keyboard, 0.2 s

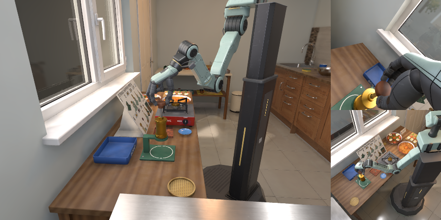R -22 280 869, -3 100 -1, -98 -3 -21, 36, tips 19 29 148, 31 84 150, 8 84 150, -14 52 67. Base. Camera 561, 0 35 94, 100 1 0

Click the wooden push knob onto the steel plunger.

> f2 thumb 0 -5 1 index 0 2 1 middle 0 3 1
